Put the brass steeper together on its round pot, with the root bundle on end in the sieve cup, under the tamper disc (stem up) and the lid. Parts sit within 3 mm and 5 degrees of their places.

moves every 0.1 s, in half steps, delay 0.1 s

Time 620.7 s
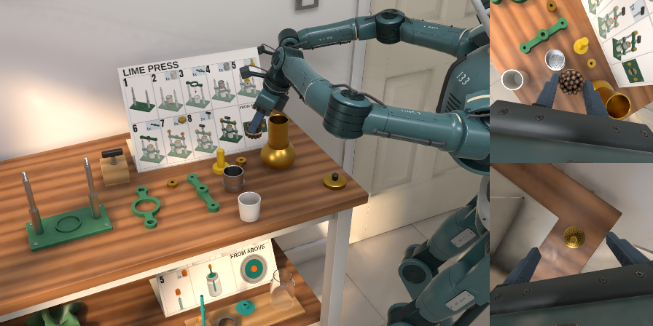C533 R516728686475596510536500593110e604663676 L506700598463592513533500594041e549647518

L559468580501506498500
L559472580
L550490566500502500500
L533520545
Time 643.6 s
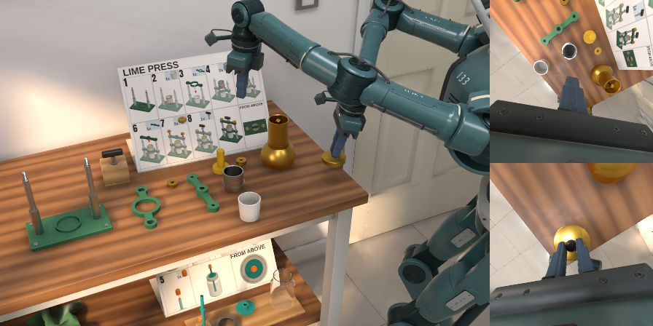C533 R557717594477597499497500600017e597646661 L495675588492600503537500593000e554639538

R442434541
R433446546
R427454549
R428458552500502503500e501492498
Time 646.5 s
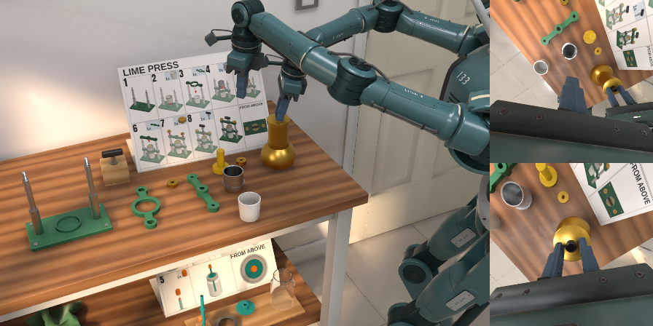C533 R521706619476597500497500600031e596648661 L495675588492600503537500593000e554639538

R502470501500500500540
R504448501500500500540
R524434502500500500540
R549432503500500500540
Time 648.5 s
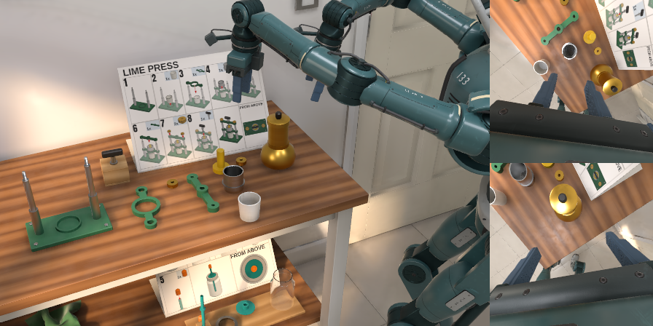C533 R543686620476597500497499600110e609635674 L495675588492600503537500593051e554639538

L500500500500500500540
L500500500500500500540
L500500500500500500536
hold
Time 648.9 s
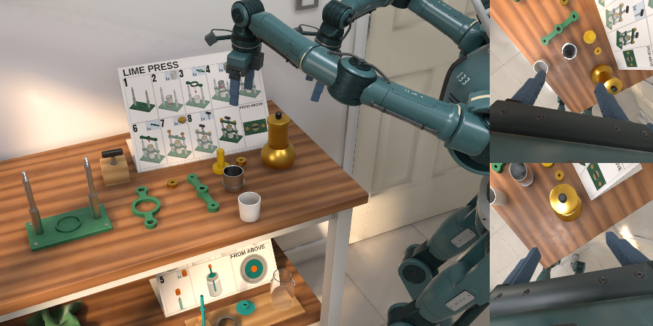C533 R543686620476597500497499600110e609635674 L495675588492600503537500593087e554639538

hold
hold
hold
hold
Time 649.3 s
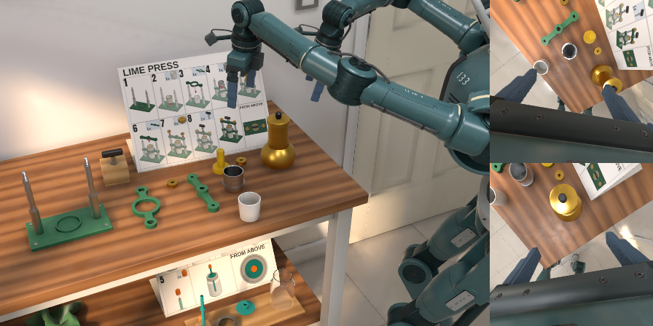C533 R543686620476597500497499600110e609635674 L495675588492600503537500593110e554639538

hold
hold
hold
hold
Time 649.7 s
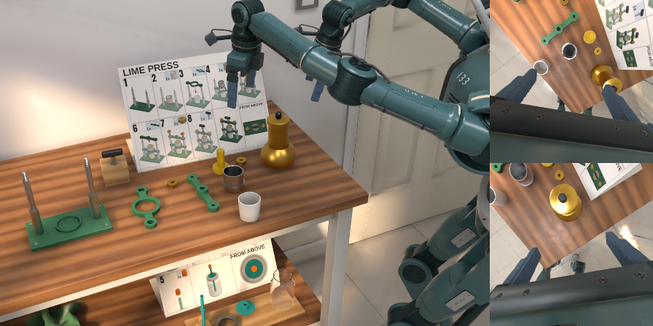C533 R543686620476597500497499600110e609635674 L495675588492600503537500593110e554639538

hold
hold
hold
hold
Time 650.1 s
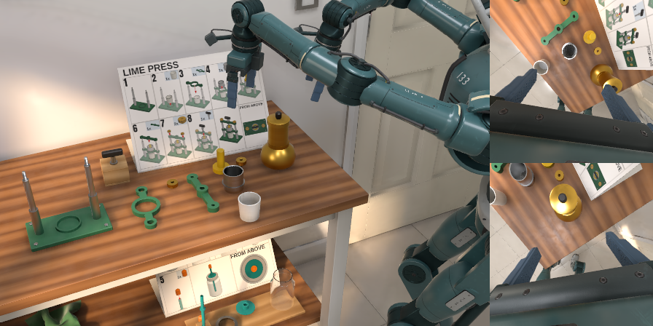C533 R543686620476597500497499600110e609635674 L495675588492600503537500593110e554639538

done
